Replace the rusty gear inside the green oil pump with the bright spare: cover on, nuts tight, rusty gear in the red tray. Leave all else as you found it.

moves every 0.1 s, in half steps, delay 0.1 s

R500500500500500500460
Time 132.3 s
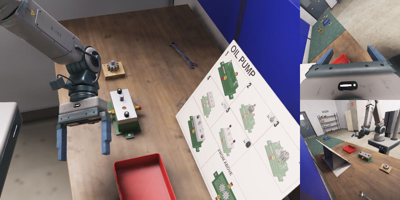C544 R463667377506549413411542518110e409572400

R500502503505508486460
R503504508514522465460
R506506518522538442460
R510508527528552424460
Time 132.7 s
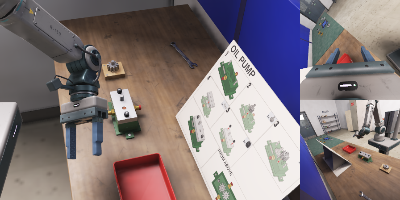C544 R464668379505555416426558534039e407572400

R517510540532564416483
R521510552534570415500
R525508561535574419500
R527508567533578423500
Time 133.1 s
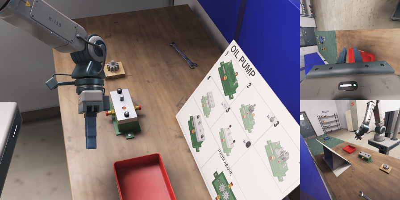C544 R468670389505571429492571570022e405571402

R528508569532582429500
R530508570532586432500
R528506569532590436500
R528506569533594441500
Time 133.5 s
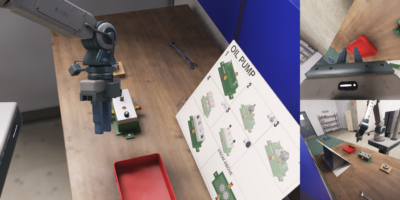C544 R473671403504583445565540565022e407571404

R530508570532596446500
R528508571531598452500e518508504
R528510571531600457500
R528512569531604462500
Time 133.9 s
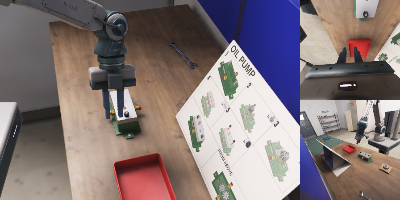C544 R479673418502593464600501509022e410573405

R527516567531606467500
R525520564530606473500
R517520547525592479500
R510518527519572489500
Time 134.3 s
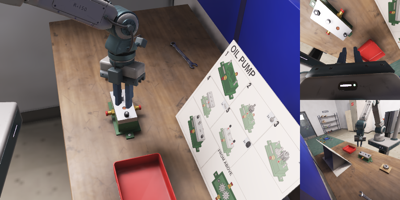C544 R484676430501598483579489440022e414575408

R505514516517556492500
R504514512515552494500e498500514
R500514510514552495500e486498545
R500512510513554498500e480500570
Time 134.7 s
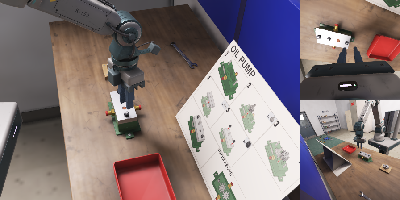C544 R485680433500600493549494413022e414575412

R500508507513552498500e480504574
R501504502509534498500e486504548
R502500499
hold
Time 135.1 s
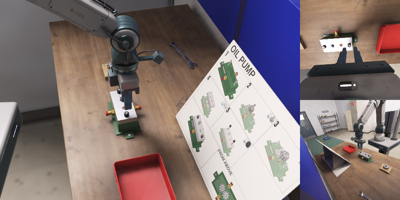C544 R485681434500600500526500404022e411576422

hold
R498510501500500500500
R497522502
R497538502500502500500e513510518
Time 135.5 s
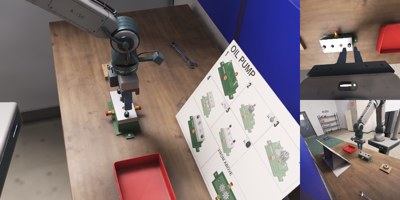C544 R485683434500600500526500404022e412576423

R498546501e516516528
R500546503e515518534
R500536500e511516529
R499520498
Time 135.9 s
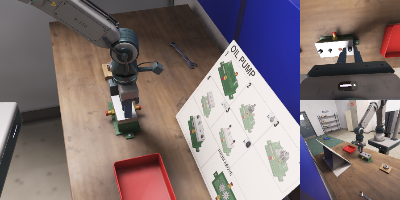C544 R485691435500600500526500403022e415580429

hold
hold
R500500500500500500478
hold
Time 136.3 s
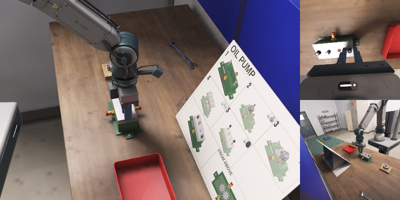C544 R485692435500600500526500403013e415580429

hold
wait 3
R500500500500452500500
R500500500500404500500
R500500500501378502500
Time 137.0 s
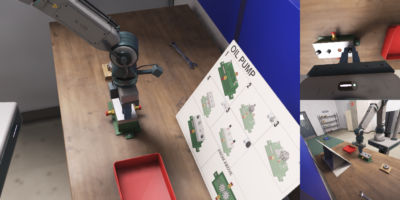C544 R485692435500600500545500411013e415579427

R500500500501378502500
R500500500501378502500
R502500499501378502500
R502500499501378502500
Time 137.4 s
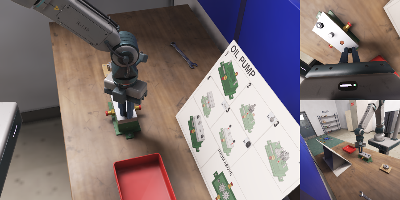C544 R484692435500600500597500477012e417579421

R502500499501378502500
R502500499501378502500
R502500499501378502500
R502500499501376502500
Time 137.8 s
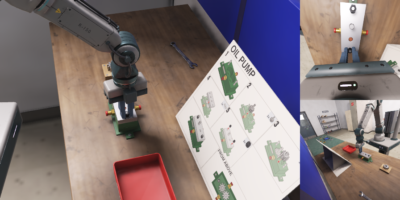C544 R484692435500600500581500559012e419578415

R503500500501376502500
R503500500501378502500
R503500500501378502500
R503500500501378502500
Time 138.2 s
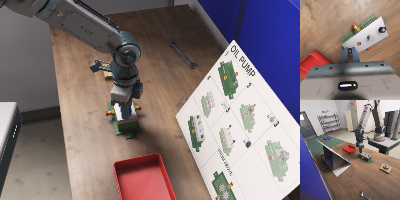C544 R484692435500600500507500600012e420579409

R503500500501378502500
R503502500503378500500
R503502500503378500500e511506462
R501502502502378499500
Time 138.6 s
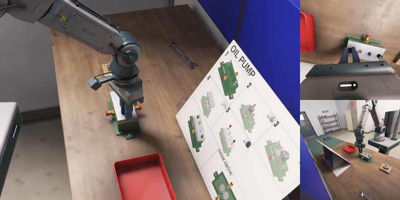C544 R484692435500600500429500570012e423580403

R501502502500378500500
R501502502501378502500
R501502502501378502500
R501502502501376502500
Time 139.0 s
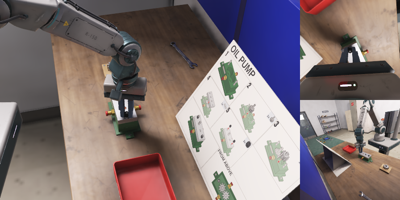C544 R484692435500600500400500491012e425581396

R501502502501376502500
R501502502501378502500
R501502502501378502500e520520453
R501502502501378502500
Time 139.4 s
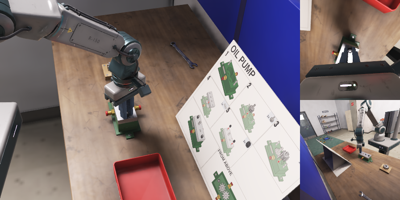C544 R484692435500600499442500418012e428584388

R501502502501378502500
R501502502501378502500
R501502502501382502500
R501502502501402502500
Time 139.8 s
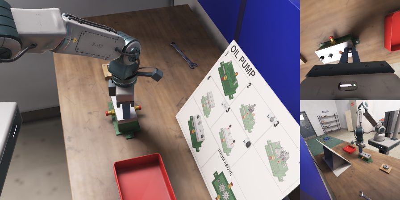C544 R484692435501600500525499403013e432589379

R501502502501428502500
R501502502501460502500
hold
R501502502500498500500
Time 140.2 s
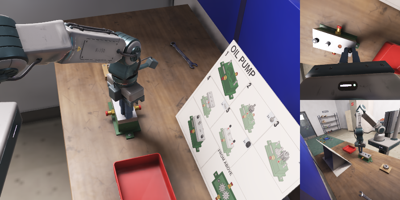C544 R484692435500600500564500423012e433592376

hold
R501502502500500500510
hold
hold
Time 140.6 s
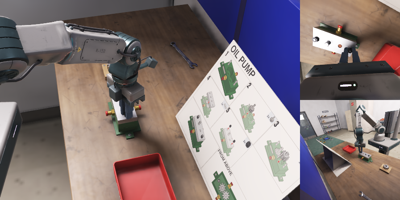C544 R485692435500600500565500424022e433592376

hold
R499500498500510500500
R499500498500550500500
R498500501500592500500
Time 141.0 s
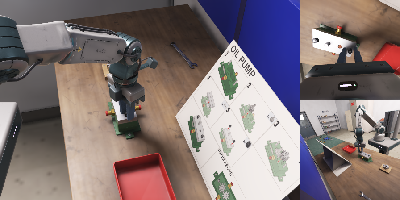C544 R485692435500600500554500416022e433591377

R498500501499616498500
R500500500499622498500
R500498500499622498500
R500498500500622500500
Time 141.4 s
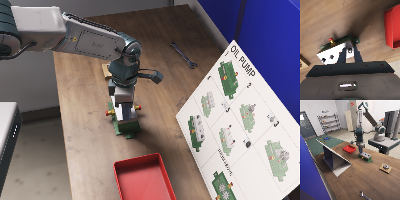C544 R484692435500600500473500404022e429585386

R500500500499622498500
R500500497499624498500
R500500500499622498500
R500498500500622500500
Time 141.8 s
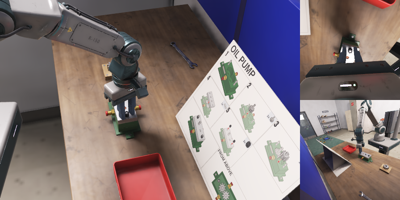C544 R485692435500600500409500458022e426582394

R500500500500622500500
R500500500499622498500
R500500500499622498500
R500498500499622498500
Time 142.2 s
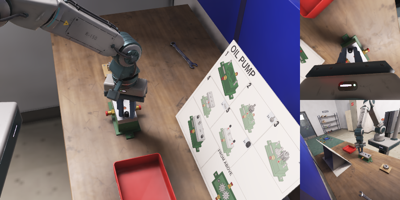C544 R485692435500600500409500542022e423580401

R499498498500622500500
R500500500500622500500
R500500500499622498500e492498523
R500500500499622498500
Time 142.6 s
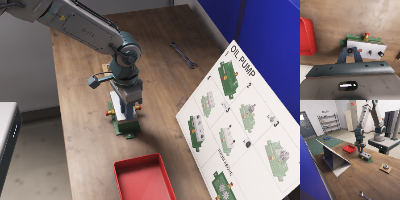C544 R485692435500600500473500596022e421579407

R499500498500622500500
R500500500500622500500
R500500500500622500500
R500500500499622498500
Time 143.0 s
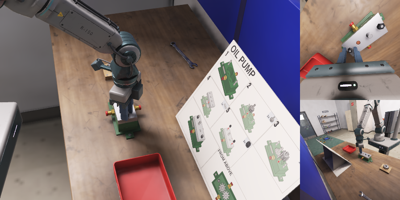C544 R485692435500600500556500583022e419578413

R500500500499624498500
R500500500499624498500
R500498500500622500500
R500498500500622500500
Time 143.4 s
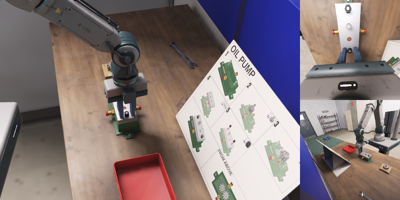C544 R485692435500600500599500510022e417578419

R500500500500622500500
R500500500499618498500
R500500500499598498500
R500500500500572500478
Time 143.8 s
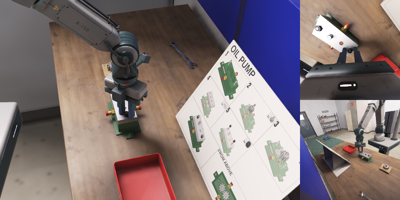C544 R485692435500600500576500435022e416579425

R499500498500540500500
hold
hold
R500500500498490501500
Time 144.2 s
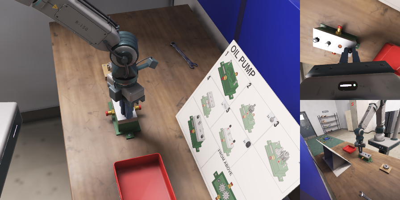C544 R485692435500600500564500423013e415579426

R500500500498450501500
R500500500500408500500
R500500500501384502500
R500500500501378502500
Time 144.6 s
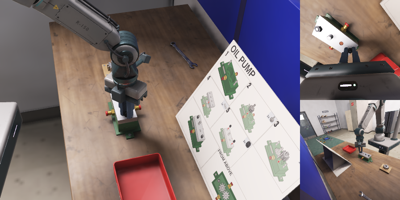C544 R485692435500600500594500466013e416579423

R500500500501378502500
R502500499501378502500
R502500499501378502500
R502500499501378502500
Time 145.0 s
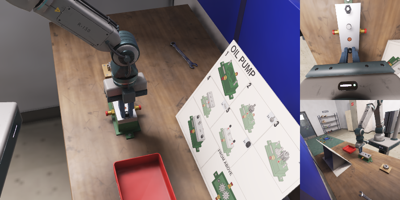C544 R484692435500600500587500550012e418578417

R502500499501378502500
R502500499501378502500
R502500499501378502500
R502500499501378502500e513502463
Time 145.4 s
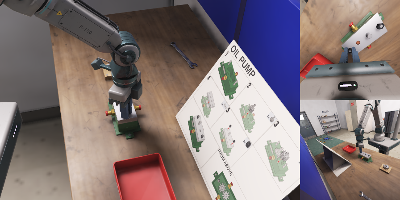C544 R484692435500600500518500598012e420578411

R502500499501376502500
R503500500501378502500
R503500500500378500500
R501500502500378500500
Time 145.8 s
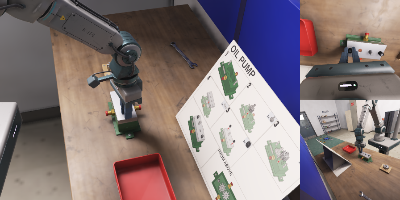C544 R484692435500600500437500577012e422579404

R501500502501378502500
R501500502501378502500
R501500502501376502500
R501500502503376500500
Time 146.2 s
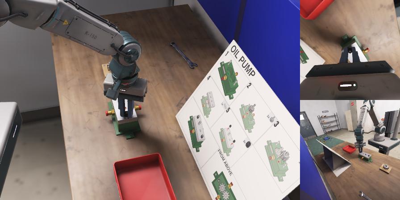C544 R484692435500600499400500502012e424580398

R501500502501378502500
R501500502501378502500
R500500500501378502500
R500500500501378502500e517522452
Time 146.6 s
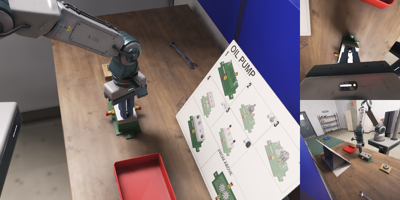C544 R485692435500600500434500425012e427583391

R500500500501378502500
R498500501501378502500
R498500501501378502500
R498500501501382502500
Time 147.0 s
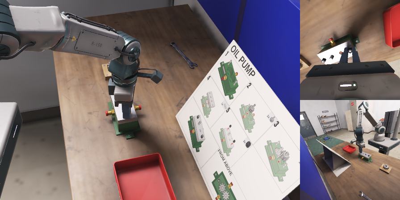C544 R485691435501600500515500401012e430588381

R500500500501402502500
R500500500500428503500
R500500500500460503500
hold
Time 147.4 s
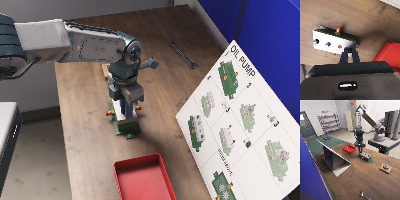C544 R484691435500600500563500423012e433592376

hold
hold
R500500500500500500510
hold
hold
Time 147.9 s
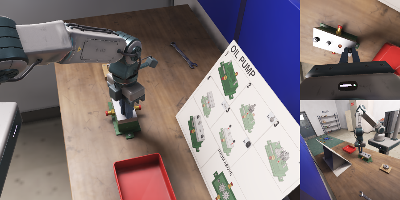C544 R484691435500600500564500423022e433592376

hold
R500500500500526500500
R500500500500572500500
R500498500499608498500
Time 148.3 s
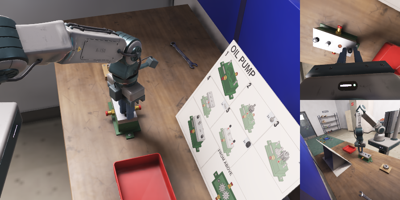C544 R485692435500600500554500416022e432590378

R500498500499622498500
R500500500499622498500
R500500500499622498500
R500498500499622498500
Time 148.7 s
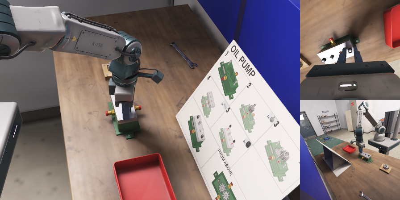C544 R485692435500600500473500404022e428585387

R500498500499622498500
R499500498499622498500
R499500498499622498500
R500500500499622498500
